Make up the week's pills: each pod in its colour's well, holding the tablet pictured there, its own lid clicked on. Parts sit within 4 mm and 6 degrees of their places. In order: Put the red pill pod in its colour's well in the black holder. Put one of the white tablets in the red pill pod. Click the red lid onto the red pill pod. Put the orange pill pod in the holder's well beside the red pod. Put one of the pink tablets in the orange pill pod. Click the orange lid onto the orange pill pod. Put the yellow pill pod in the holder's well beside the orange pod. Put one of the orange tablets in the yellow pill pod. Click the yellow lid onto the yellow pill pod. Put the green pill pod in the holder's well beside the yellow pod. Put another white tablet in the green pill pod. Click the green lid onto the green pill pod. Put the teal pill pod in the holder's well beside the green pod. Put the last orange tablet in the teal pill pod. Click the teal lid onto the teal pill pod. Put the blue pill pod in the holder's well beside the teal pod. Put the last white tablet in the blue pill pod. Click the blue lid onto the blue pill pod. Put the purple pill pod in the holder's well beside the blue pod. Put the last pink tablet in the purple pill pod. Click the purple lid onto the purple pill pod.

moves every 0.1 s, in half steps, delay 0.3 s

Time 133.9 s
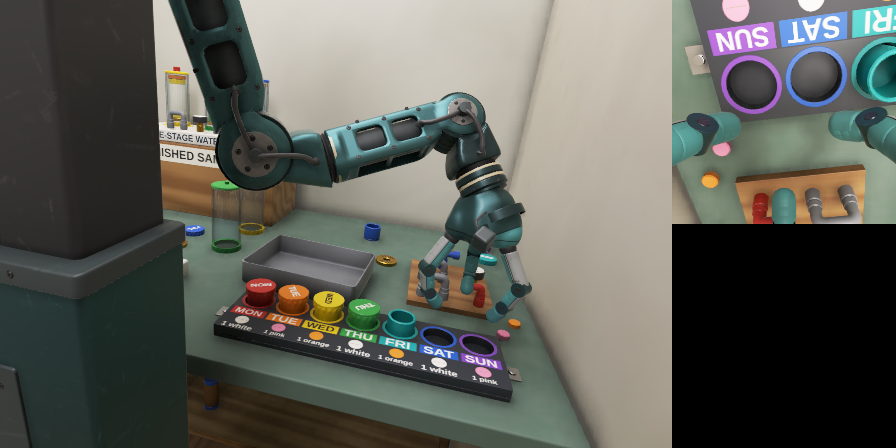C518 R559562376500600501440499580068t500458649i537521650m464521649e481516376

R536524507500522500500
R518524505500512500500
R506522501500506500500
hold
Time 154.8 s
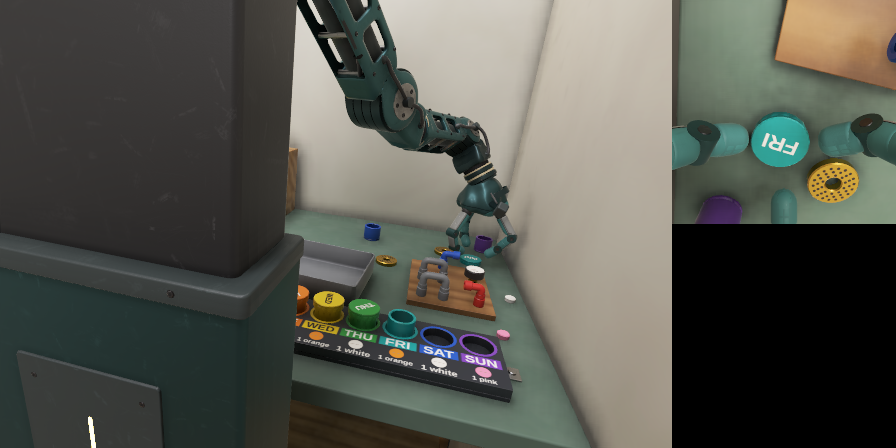C518 R582571448499600500412500548051t500466640i529517638m471517638e521498411

R500500500t500500498m498501501
hold
R504508499
R505516497
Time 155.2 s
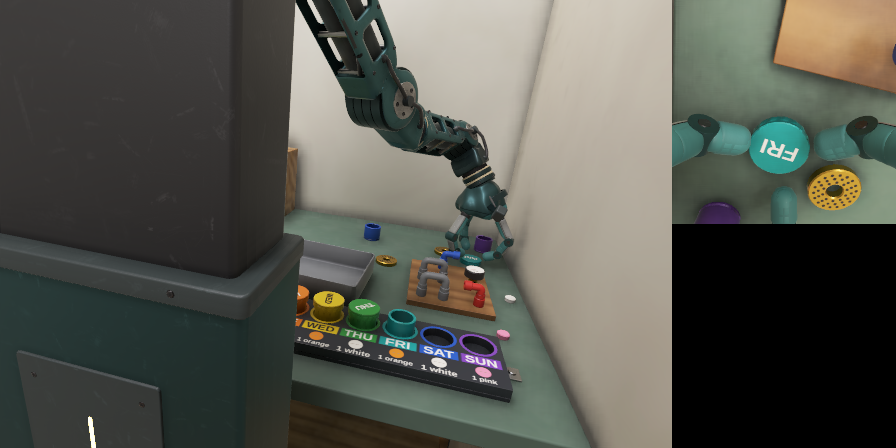C518 R582572448500600500412500548047t500467639i527516637m473515637e521498411

R503518498
R502520499t500503499i497498499m502499499
R500514500t500505499i495497499m504498499
R500508500t500505499
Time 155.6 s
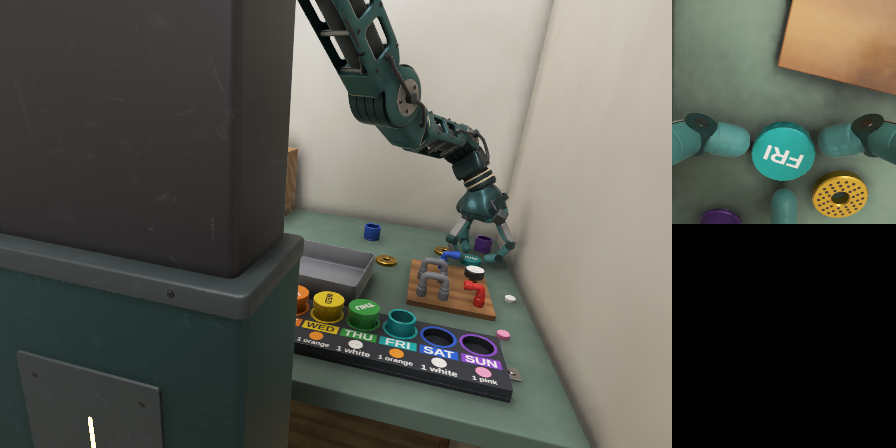C518 R583575447500600500412500548050t500467638i529517638m471517638e522497412

Ri496498499m503498499
Ri495497499m505497499
Rt500499499i495497497m506497497
R500498500t500508496i486492491m515491491
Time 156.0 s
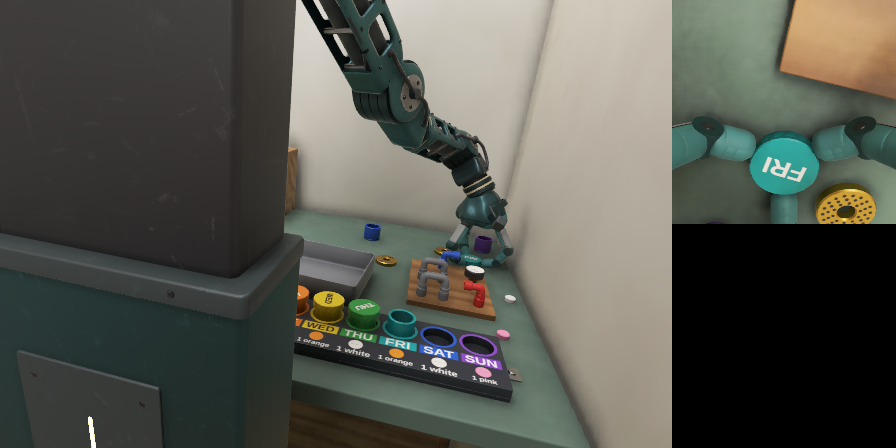C518 R583577447500600500412500548042t500471637i525514637m474515637e524495413

R500486500t500516491i478487483m523487483
R500474500t500518490i477486482m524486482
R496456493500498500500i477487483
R488440482500494500500m522487484
R476436463500490500500
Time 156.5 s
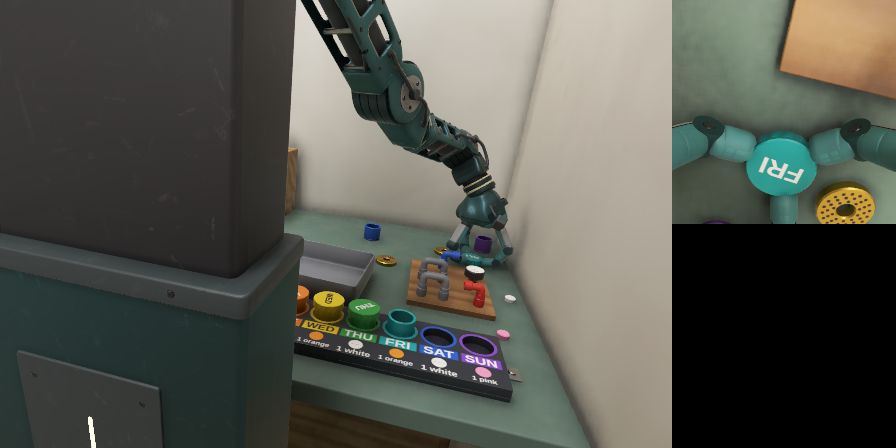C518 R583576447500600500412500548038t500472636i522513635m477514635e523496412

R463440445500488500500
R449452423500484500500
R438466404498480501500
R430482391498478501500
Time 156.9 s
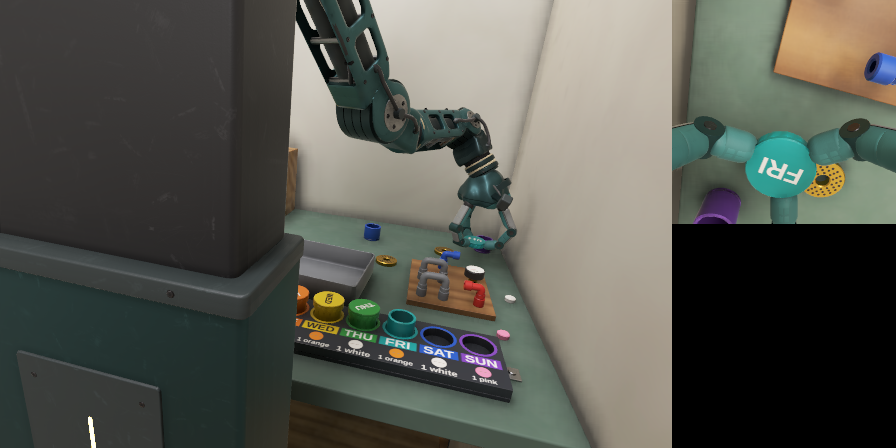C518 R580565443500600500410500544037t500472636i522513635m477513635e517504405

R426494386498478501500
R426500386498480501500
R427502387499484503500
R428506389499488503500t500517489i478486483m521486485
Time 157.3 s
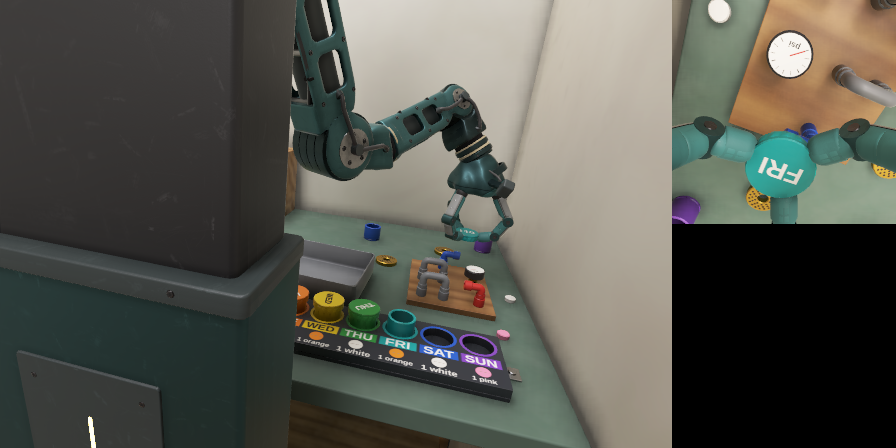C518 R568557424501600500405500531037t500472636i522513635m477513635e502516388

R428508389498492501500i478486483m521486485
R431512392i478486483m521486485
R431518397500502500500i478486483m521486485
R441524412500506500500i479486483m521486485
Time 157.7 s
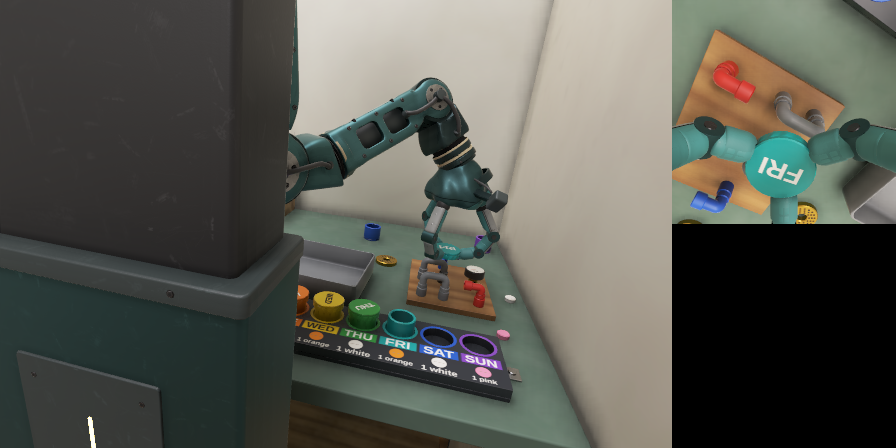C518 R552557400500600500402500519037t500472636i522513635m477513635e481520371

R452526428497508499500i479486483m521486485
R469528453497506499500i479486483m521486485
R486528476498504501500i479485483m521486485
R496520491i479485483m521486485
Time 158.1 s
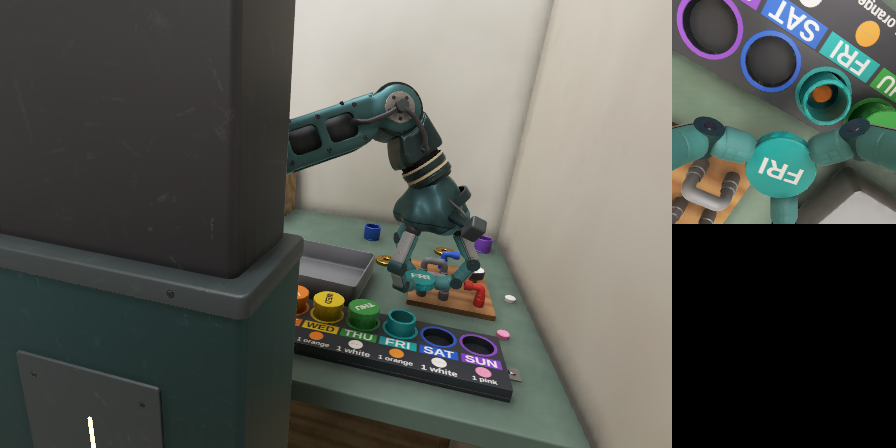C518 R538561377500600501402500520037t500472636i522513635m477513635e459517364

Ri479485483m521486485
R500502500i479485483m521485485
Ri479485483m521485485
Ri479485483m521485485
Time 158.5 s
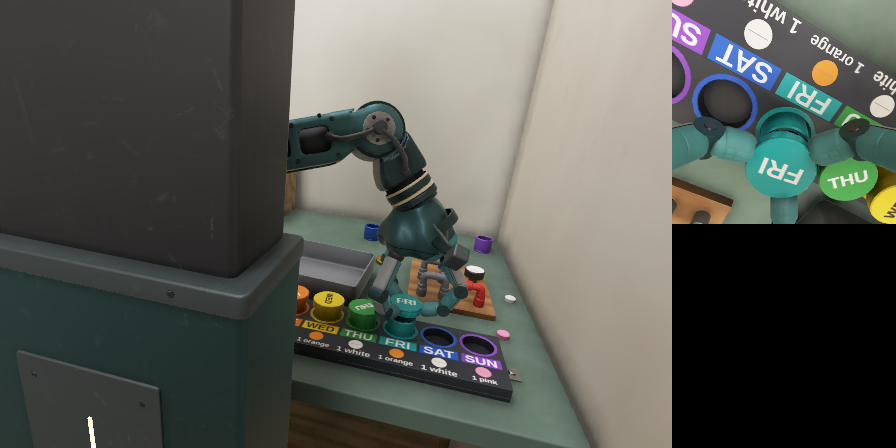C518 R534566371499600500403499523037t500472636i522513635m477513635e452515366

R499504498496500498500i479485483m521485485
R496508498492500496500i479485483m521485485
R497512499i479485483m521485485
R500514500498500497500i479485483m521485486
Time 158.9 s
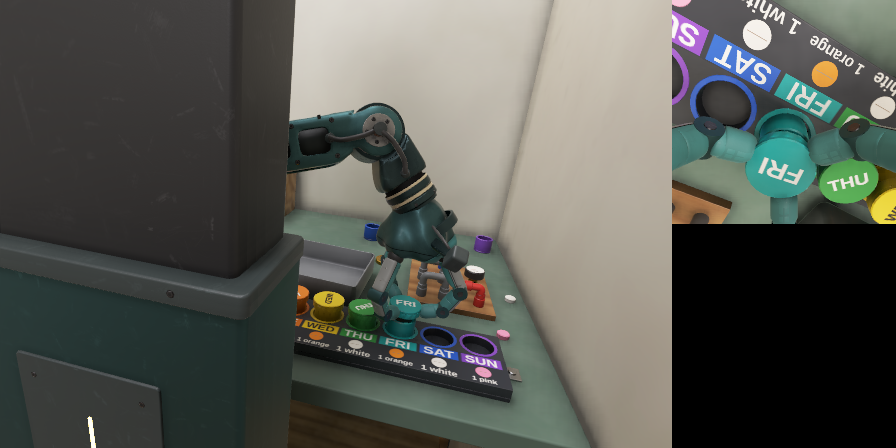C518 R533566371499600499403500523037t500472636i522513635m477513635e452515366

R500516500499500498500i479485483m520485486
R500516500i479485483m520485486
R500516500i479485483m520485486
R500522500i479485484m520485486
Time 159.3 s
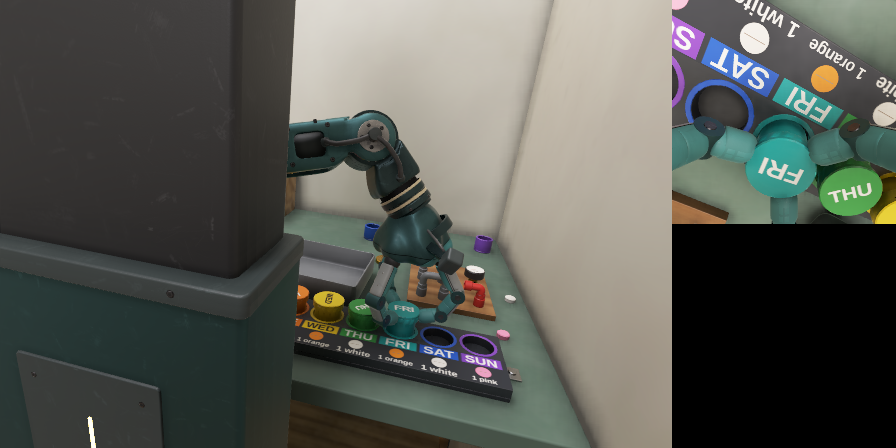C518 R533569370502600496403503523037t500472636i522513635m477513635e450515364

R497526499t500517490i480485486m520485487
R497528499t500516493i478487486m523487485
R497528499
hold
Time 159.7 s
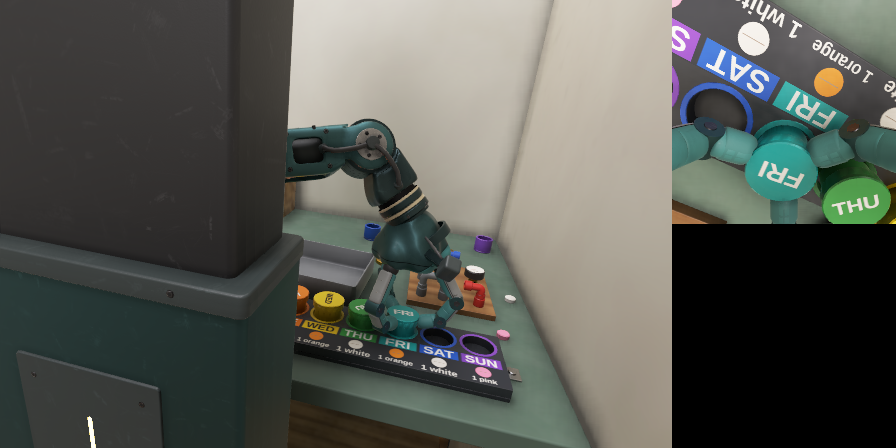C518 R533571370503600496403504523036t500472635i522512633m477513634e450515364

R498514501
R498500501
R499490498
R499486498
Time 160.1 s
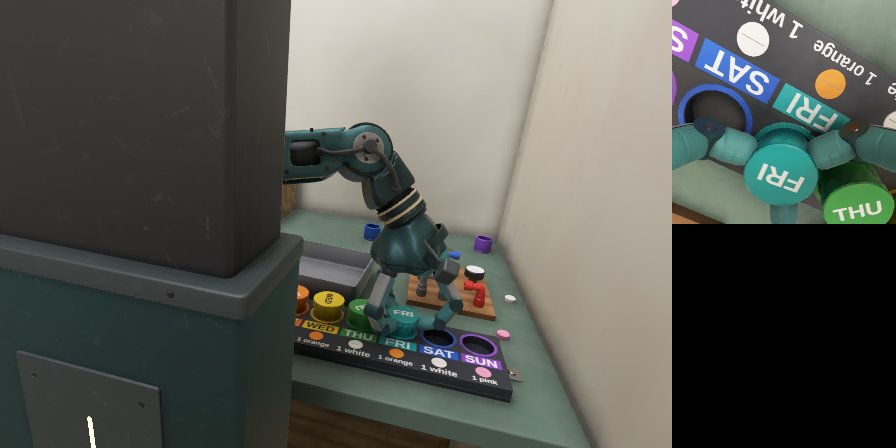C518 R533571370504600496403505523036t500472634i521512632m477513632e450514364

R497484499
R497488499t500517490i479488484m523487484
R499494498
hold
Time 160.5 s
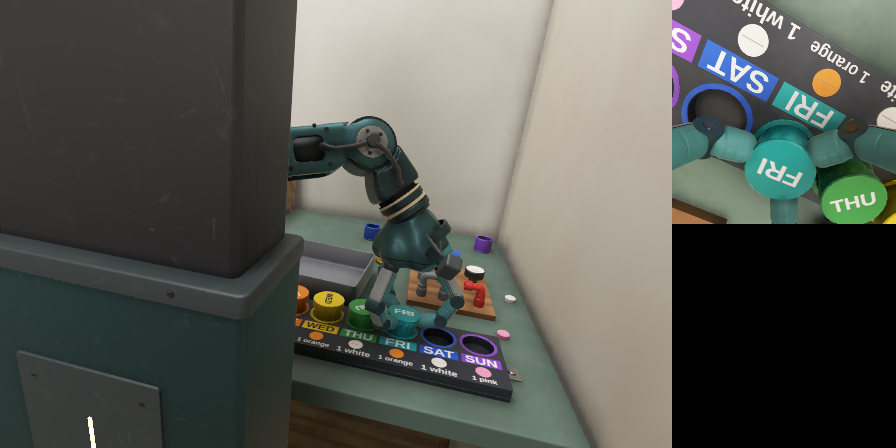C518 R533569370502600496403503523036t500472636i521512634m477513634e450515364

hold
R500506500502500496500
R498512501503500491500t500513492i483490489m518489488
R498512501t500505498i494496497m507496497
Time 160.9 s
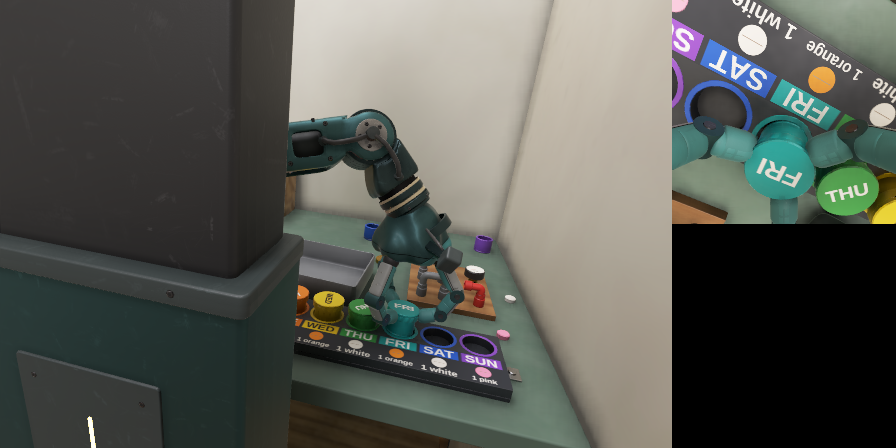C518 R533568370502600496403503523036t500471637i521512634m477513634e450515364

R498508501t500499500i500500501m501500500
R500504500502500499500t500499500i501500500m499500500
Rt500498499i501500499
Rt500498499i501501499m499501499
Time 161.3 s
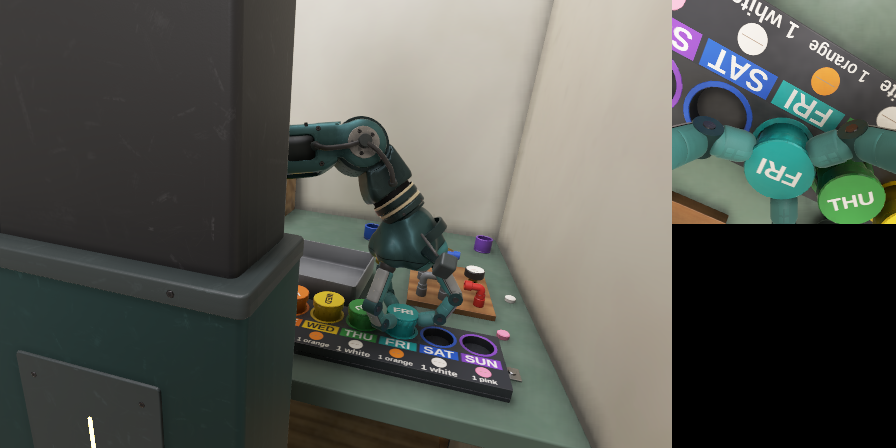C518 R533570370506600497403507523037t500471637i521512634m477513634e447514364

R500498500t500496501i504502501m497502502
R499484503t500497502i505503503m496503504
R499470510498496501500t500501500i503502501m498501501
R500460536498482501500m501500500
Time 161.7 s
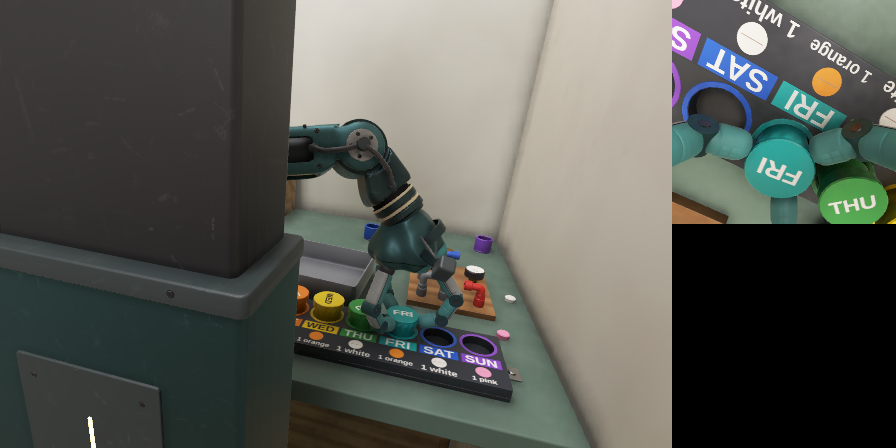C518 R533570370507600498403507523042t500468636i523513635m475514635e447513364

R501456567498466501500
R499464597498454504500
R498478616499446506500i500500501
R501490627501446504500
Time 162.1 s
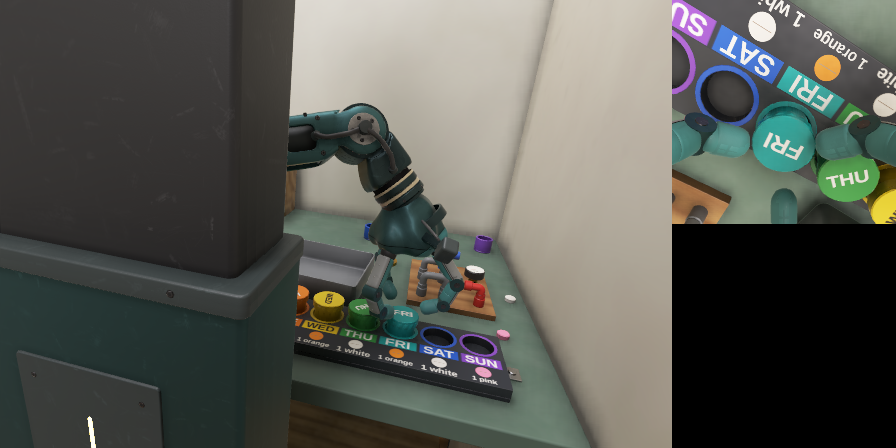C518 R533564374507600497402507517048t500467637i527516636m472516637e448514362

R501496631501450504500
R499500633501454504500
R497500632501460504500
R498502631501466504500
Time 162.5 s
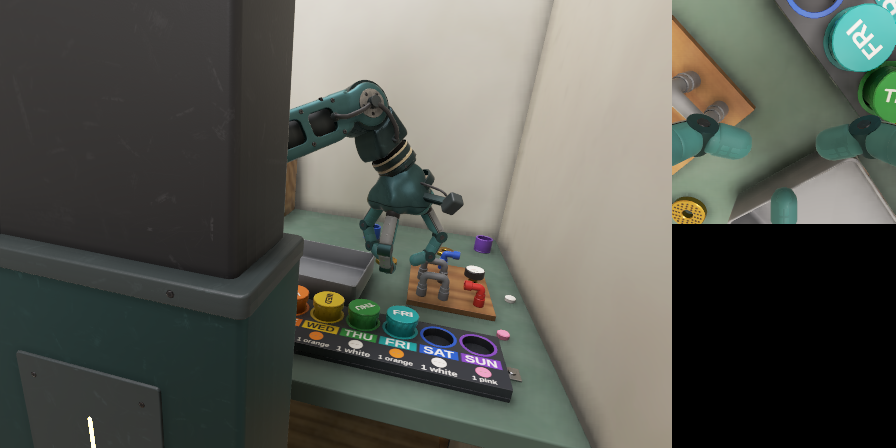C518 R533559397505600498402505480046t500468637i527516636m473515637e462517355

R501504631502472503500
R500506630502476503500
R500508630502480503500
R499510625502482503500
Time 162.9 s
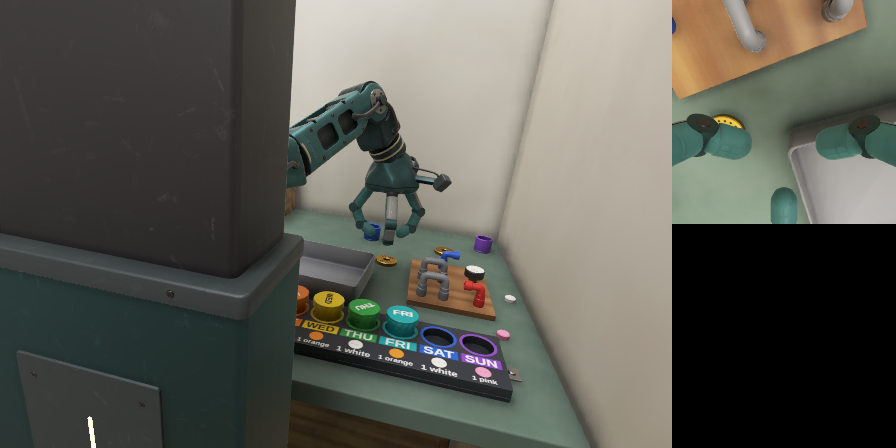C518 R532559425503600498413502452046t500468637i527516637m473515637e478520366

R498514616504486502500
R499518599504490502500
R501520577503494501500
R502522547503496501500
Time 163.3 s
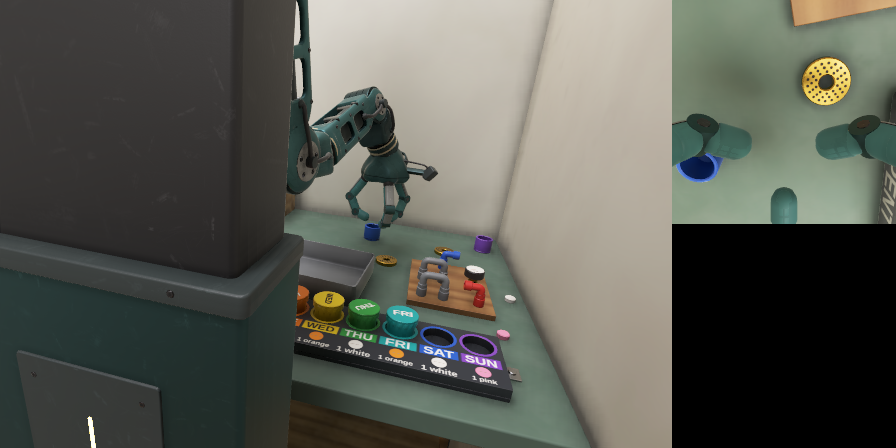C518 R531561453501600498421500438046t500468637i527516637m473515637e488519386

R500522522
R500514507
hold
hold
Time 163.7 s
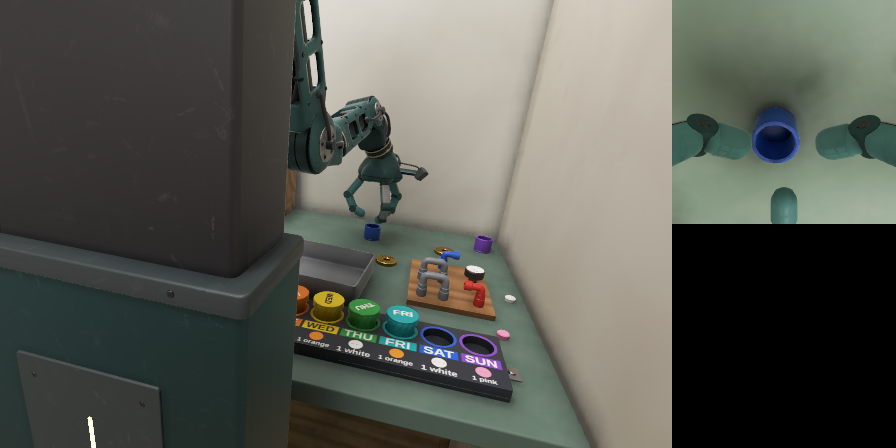C518 R531565470500600499425499434046t500468637i527516637m473515637e492515398

hold
R502510499
R502518499
R500522500
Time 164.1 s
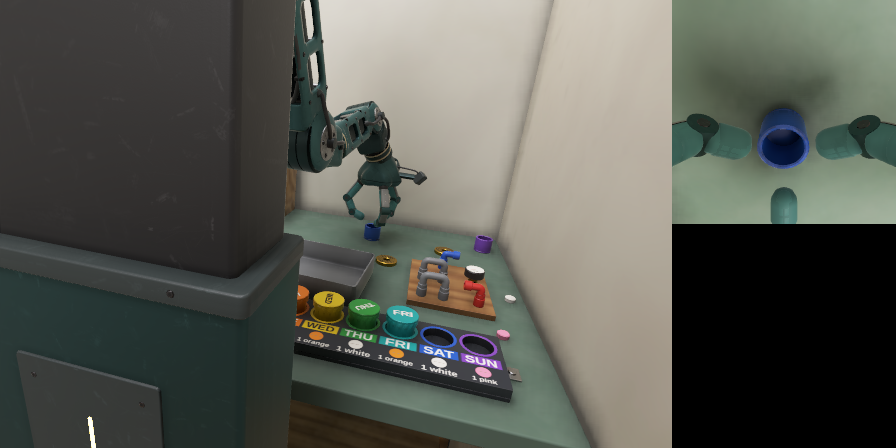C518 R531567471500600500425500434046t500468637i527516637m473515637e492514399

R500522500t500502500i497498500m503499500
R500518500t500504500i495497500m504497500
R500512500
Rt500506500i495497500m505497500
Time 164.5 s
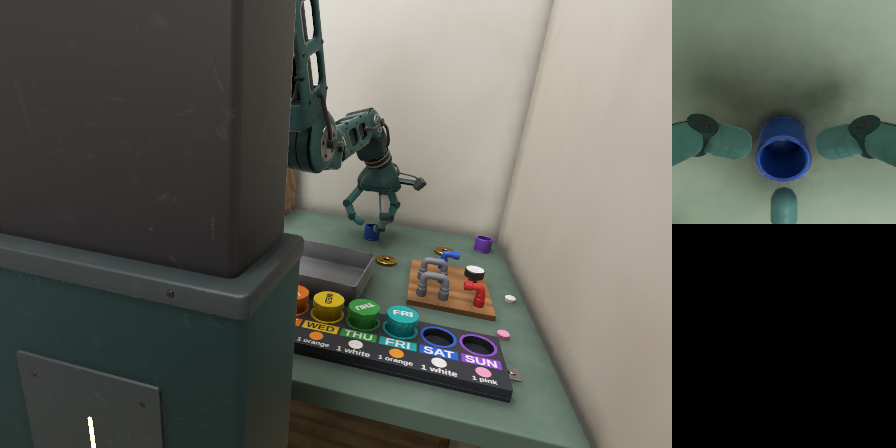C518 R531571471500600500425500434046t500468637i527516637m473515637e492514399

Ri495497500m505497500
R500496500t500501500i499500500m502499500
R500492500t500503497i493496495m507496495
R501482497t500509494i486492490m514492490
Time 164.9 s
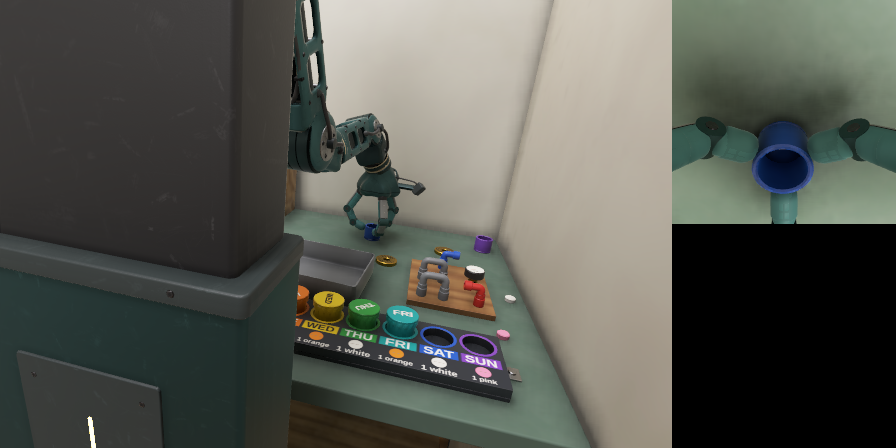C518 R531573471500600500425500434035t500473637i522513637m478513637e492515399

R502470492t500514492i481489486m519489486
R504456473500504500500i483490488m517490488
R507448450500508500500
R509450420498512501500
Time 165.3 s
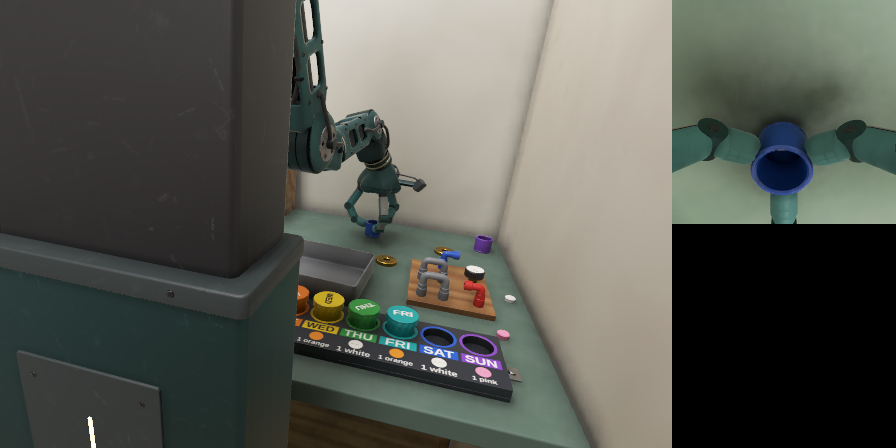C518 R531570471500600500425500434032t500474636i520512636m479512636e492515398

R513454397498518501500
R516464386499522498500
R517474381499526498500
R516482376498528501500
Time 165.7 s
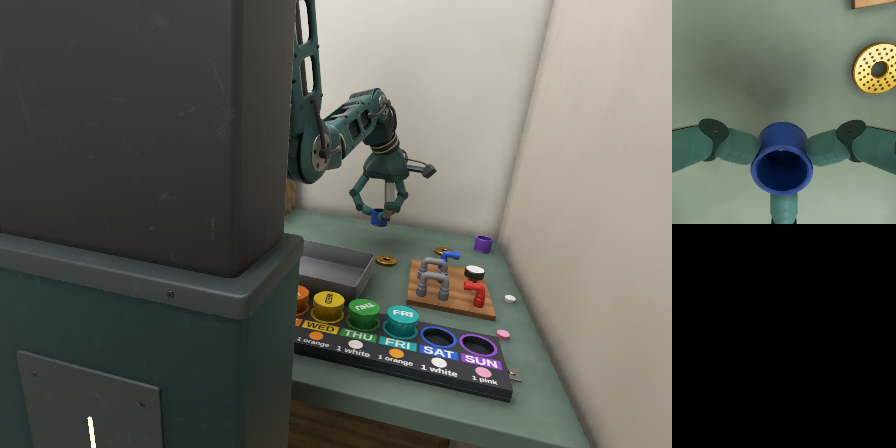C518 R533559458500600500421500439032t500475636i520512636m479512636e491517391

R516488376498532501500
R516494376498536501500
R518498375497538499500
R518502375497542499500
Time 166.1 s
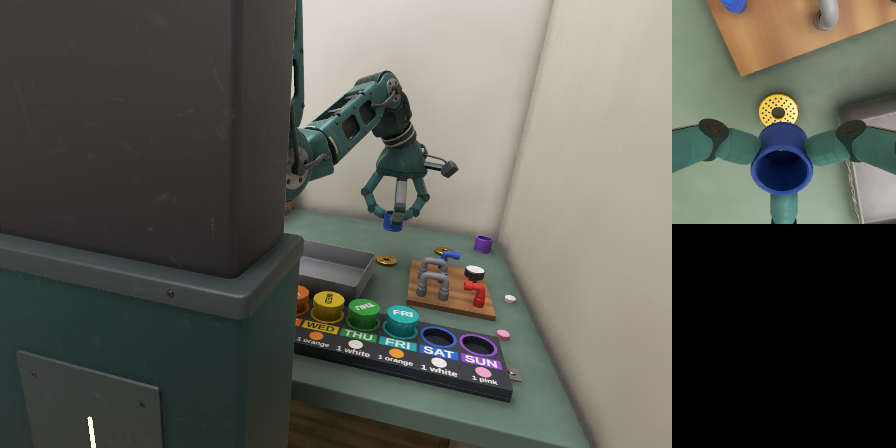C518 R537554432500600501410500456032t500475636i520512636m479512636e485520376

R518504375497546499500
R518510375497550499500
R517516378497552499500
R516522384497552499500
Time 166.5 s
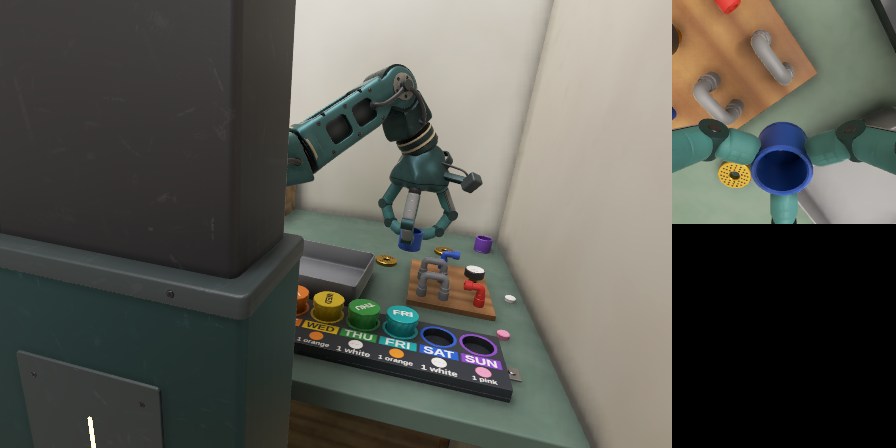C518 R541553405500600501401500484032t500475636i520512636m479512636e475520366

R516530394497548499500
R513536412499538498500
R510540436499528498500
R506538462498518501500
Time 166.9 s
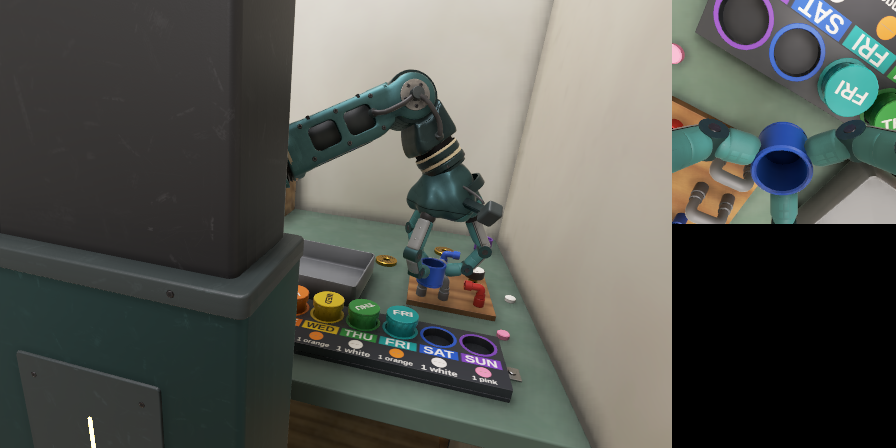C518 R544557379500600501402500522032t500475636i520512636m479512636e467519366

R502530484
R502516496
R500506500499500498500
hold
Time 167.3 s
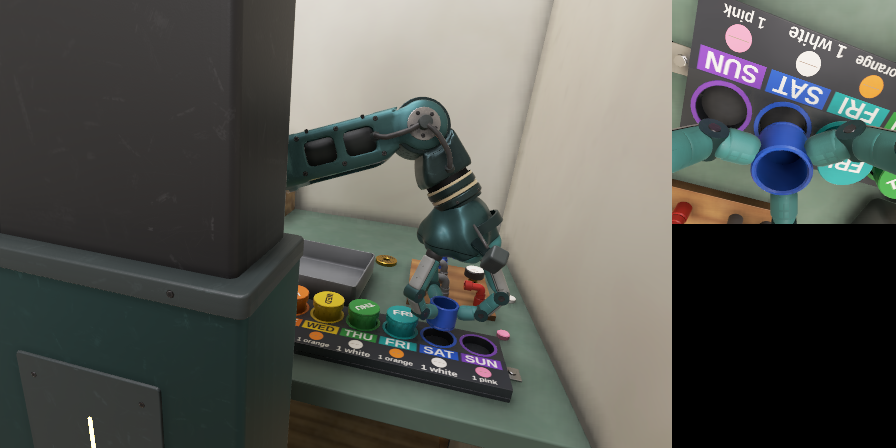C518 R546564368499600501408499539032t500475636i520512636m479512636e465519369

hold
R500506500
R500512500
R500518500
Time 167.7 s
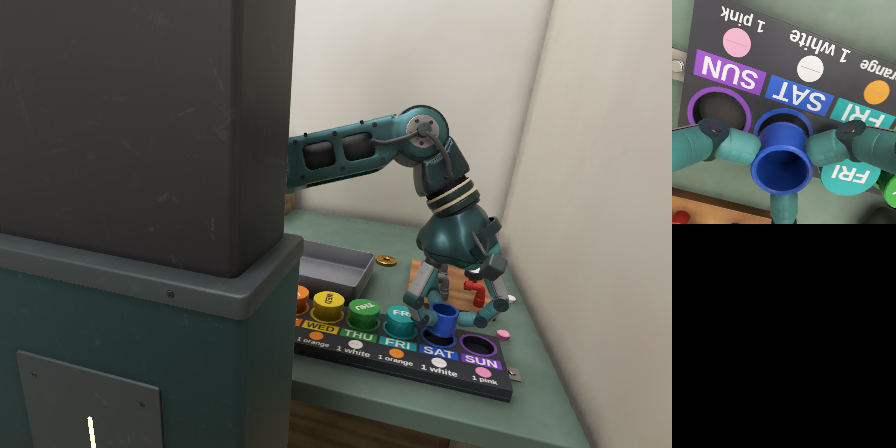C518 R546566368500600500408500539032t500475636i520512636m479512636e465519369

R500522500
R500520500
R500514500t500510494i487492492m513492491
R500508500t500503498i495497498m505497498
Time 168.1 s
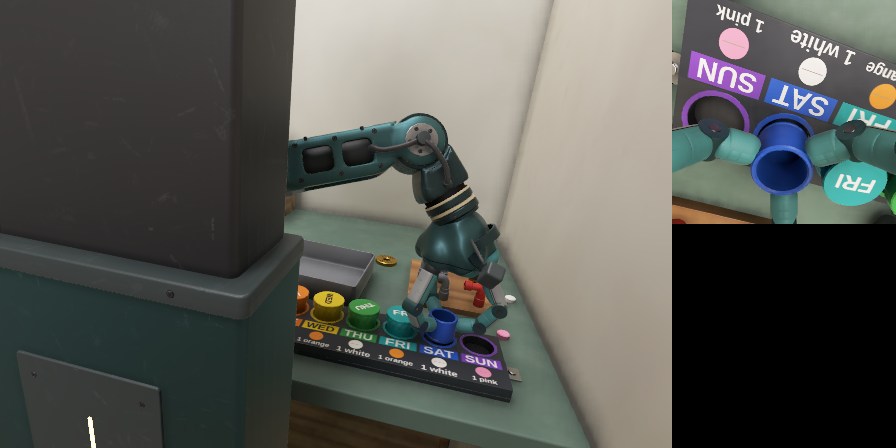C518 R546569368500600500408500539032t500475636i520512636m479512636e464519369

Rt500499500i500500501m500500501
Rt500498500i501501500m499501500
Rt500498500i502501499m498501499
Rt500498500i502501499m498501499
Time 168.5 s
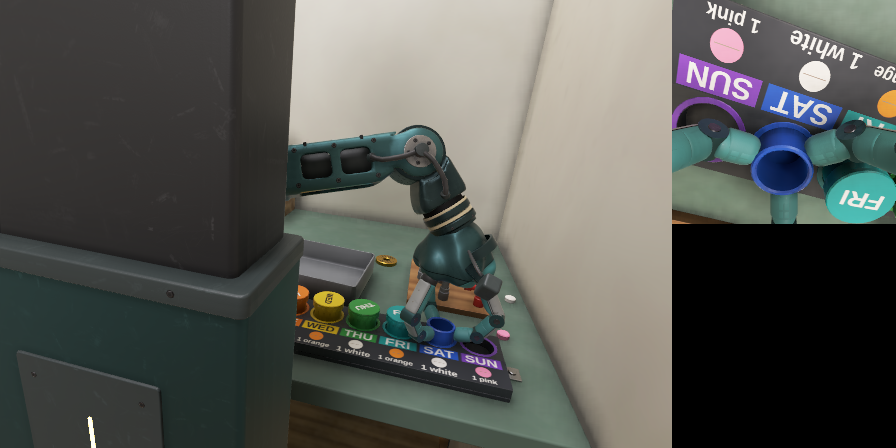C518 R546572368500600500408500539033t500474636i521512636m479512636e464519368

Rt500497500i503502500m497502500
hold
Rt500499500i502501500
Ri502501500
Rm499501500
hold
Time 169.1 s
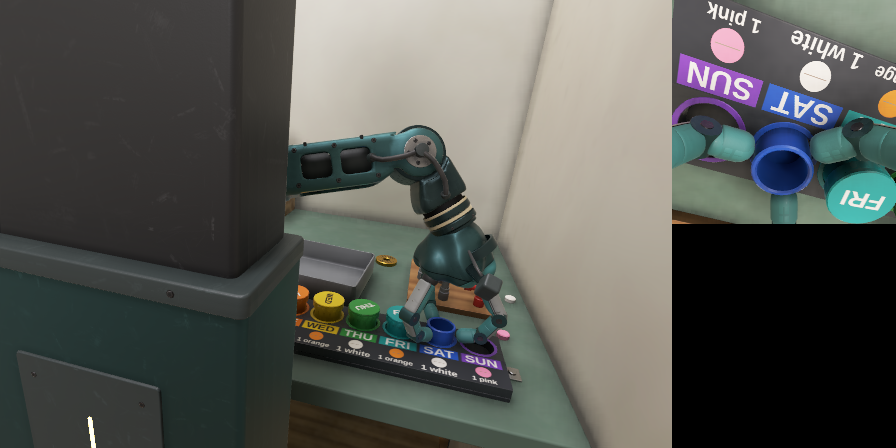C518 R546572368500600500408500539042t500470636i525514636m475514636e464519368

Rt500500501
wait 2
R500486500t500496503i505503505m495503505
R502468503502502499500t500492509i510506513m490506513
R511450517507506500500t500486514i513508515m487508515
R523438535513510501500t500484512i515508511m485508511
R540434557522516500500t500483507i514508505m485508505
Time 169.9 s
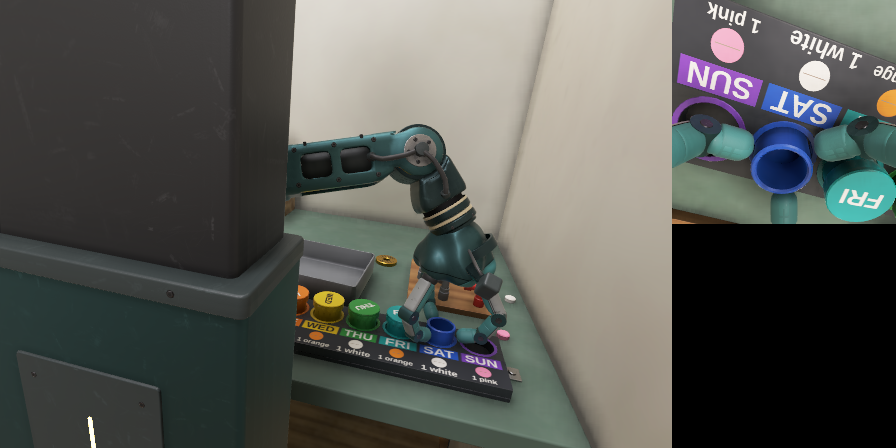C518 R546570368500600500408500539046t500469637i527516637m473516637e464519368

R557442578530524502500t500483502i515509501m485509501
R565458591537532504500t500482500i516509500m484509500
R570476598539538508500t500480500i516509500m484509500
R571490599540540509500t500484500i516509500m484509500
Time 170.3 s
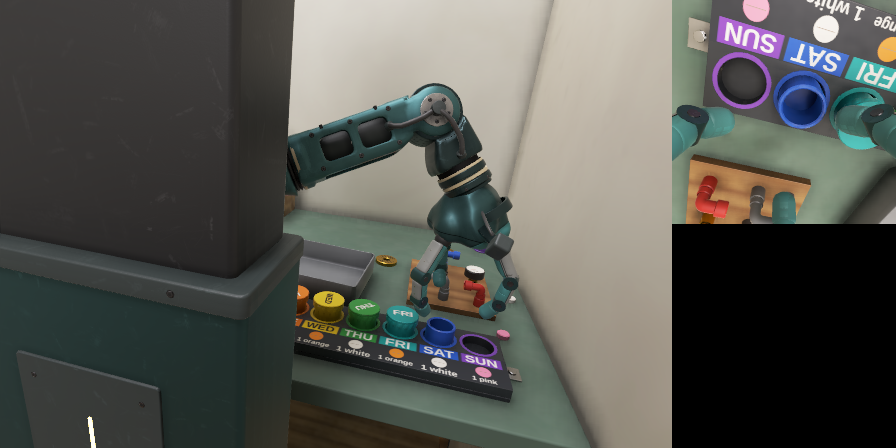C518 R551558375501600510411497546085t500450652i544526652m456526653e472520369

R569498600540542514500t500483500i513508500m487508500
R566506595538542518500t500490500
R563510588537540519500
R553514575532534519500
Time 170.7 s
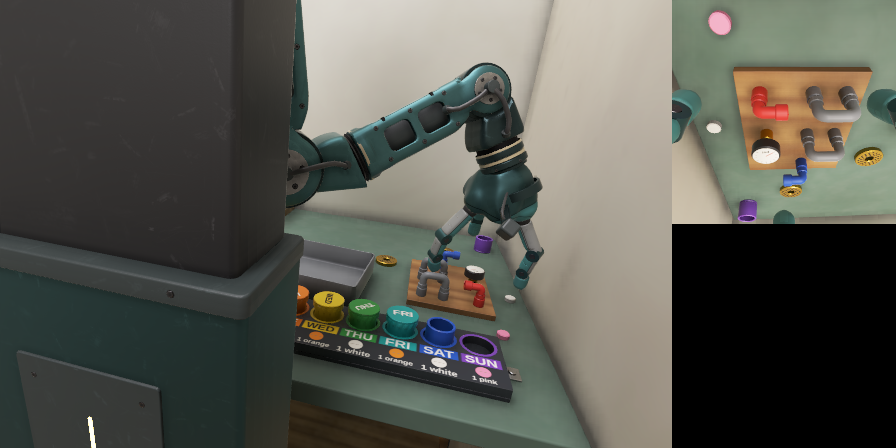C518 R566552397503593536427477564131t500427653i564537653m436537653e492520373

R542518559526526517500
R526520536516516509500
R511518517508510504500
R502512506
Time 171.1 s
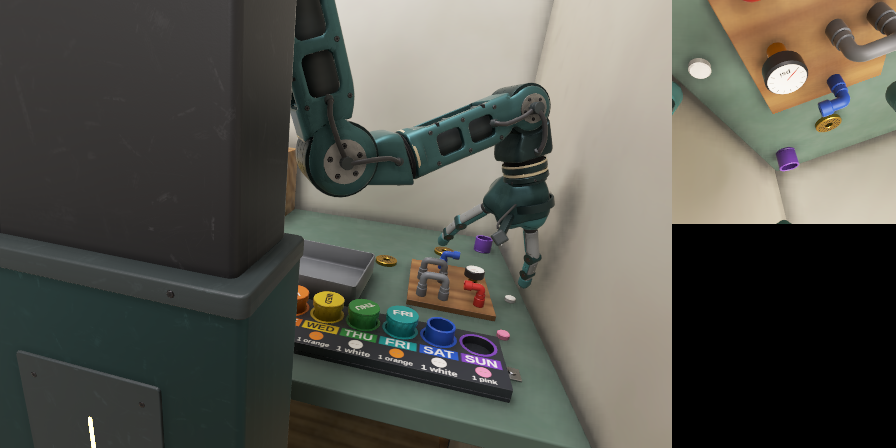C518 R579554417504581559453449572148t500417653i572542653m428542653e507516378

hold
hold
hold
R502506499
